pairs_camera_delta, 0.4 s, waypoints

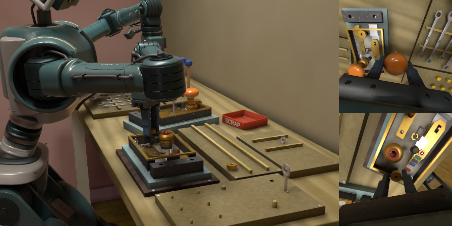R -50 44 1332, 3 96 26, -50 24 -83, 31. L -55 -139 1634, 3 96 28, -32 -25 91, 51. Base. Camera 460, -3 -96 -27

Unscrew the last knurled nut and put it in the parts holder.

R: position x=+0 y=+0 z=+0 rotation rx=+1.0 ry=+31.9 rz=+8.6 | L: position x=+0 y=-1 z=+0 grip=-10
